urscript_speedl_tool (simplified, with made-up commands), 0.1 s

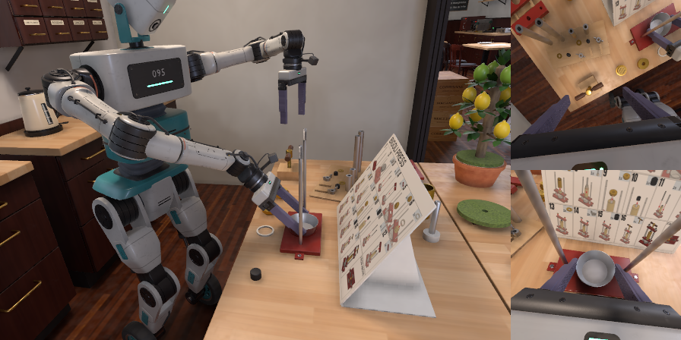R 107 528 799, 70 70 -15, -21 0 -98, 89. L 122 302 1154, 0 100 0, -56 0 -83, 128. Base. Camera 571, -2 41 91, 100 6 0

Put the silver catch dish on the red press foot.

right: speedl(in_tool([0.000, 0.000, 0.000, 0.00, 0.00, 0.00]), a=5)
right: rq_move(49)
left: speedl(in_tool([0.000, 0.000, 0.000, 0.00, 0.00, 0.00]), a=5)
left: rq_move(0)
set_base([0.000, 0.000, 0.00])
